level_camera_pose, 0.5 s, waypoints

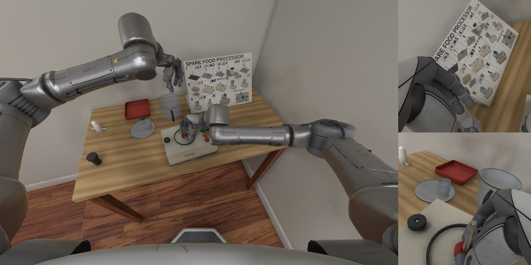R -70 572 432, -35 92 -18, -50 -2 87, 9, tips 17 33 122, 19 68 124, 7 48 73, -11 45 66. L -95 355 510, 0 100 0, -39 0 -92, 26, tips 15 -29 134, 26 -72 136, 7 -72 135, -10 -44 71. Base. Head 0 52. Camera 686, 0 79 62, 100 0 0
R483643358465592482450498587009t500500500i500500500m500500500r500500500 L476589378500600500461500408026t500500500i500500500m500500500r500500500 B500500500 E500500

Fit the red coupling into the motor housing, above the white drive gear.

R482643358466592481450499587010t500499500i500501500 L476589378500600500460500408026
